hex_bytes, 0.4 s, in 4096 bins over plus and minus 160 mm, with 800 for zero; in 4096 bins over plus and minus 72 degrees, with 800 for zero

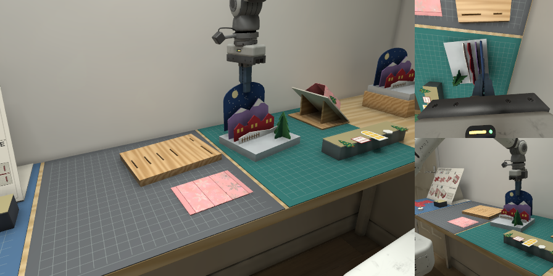R 100 201 808, 0 100 0, -57 0 82, 2. Camera 357, -2 40 92, 100 5 0

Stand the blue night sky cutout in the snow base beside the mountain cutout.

7FE80484D800800800FFF
